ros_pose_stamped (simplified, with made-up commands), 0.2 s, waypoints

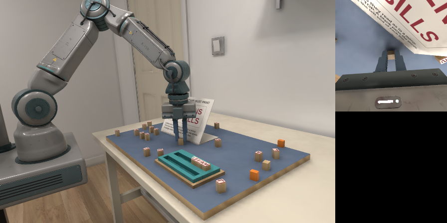R 479 -197 44, 1 1 -100, 78 -62 0, 16. Base. Camera 109 -811 299, 46 86 -22, 87 -48 -7
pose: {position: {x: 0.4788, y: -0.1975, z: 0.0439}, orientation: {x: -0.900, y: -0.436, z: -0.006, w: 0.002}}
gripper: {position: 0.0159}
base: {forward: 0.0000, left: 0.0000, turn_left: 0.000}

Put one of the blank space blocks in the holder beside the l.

pose: {position: {x: 0.4792, y: -0.1970, z: 0.0436}, orientation: {x: -0.900, y: -0.436, z: -0.003, w: 0.003}}
gripper: {position: 0.0000}
base: {forward: 0.0001, left: 0.0000, turn_left: 0.000}
